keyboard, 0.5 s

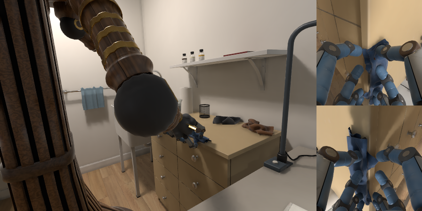R 167 338 794, 51 76 41, -86 40 32, 44, tips 0 -32 179, 32 0 179, 0 32 179, -32 0 179. L 101 339 917, 62 76 22, 16 -40 90, 43, tips 0 32 179, 32 0 179, 0 -31 179, -32 0 178. Base. Camera 494, -1 18 98, 100 7 0

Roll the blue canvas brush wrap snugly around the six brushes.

R> x2
